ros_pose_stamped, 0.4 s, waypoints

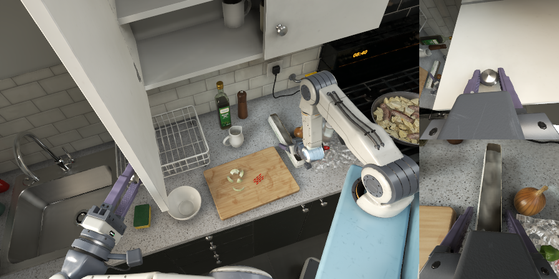R 617 -490 24, 53 -53 -67, -71 -71 0, 62. L 779 153 616, 18 -98 0, 0 0 100, 33. Camera 441 303 1088, 39 -49 -78, -86 -49 -13
right_pose: {position: {x: 0.6166, y: -0.4895, z: 0.0241}, orientation: {x: 0.844, y: -0.348, z: 0.376, w: 0.158}}
right_gripper: {position: 0.0619}
left_pose: {position: {x: 0.7786, y: 0.1534, z: 0.6160}, orientation: {x: 0.705, y: 0.064, z: 0.064, w: 0.704}}
left_gripper: {position: 0.0335}

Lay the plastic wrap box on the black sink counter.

right_pose: {position: {x: 0.6110, y: -0.4838, z: 0.0599}, orientation: {x: 0.844, y: -0.348, z: 0.376, w: 0.158}}
left_pose: {position: {x: 0.7517, y: 0.1247, z: 0.6158}, orientation: {x: 0.704, y: 0.067, z: 0.066, w: 0.704}}
left_gripper: {position: 0.0274}
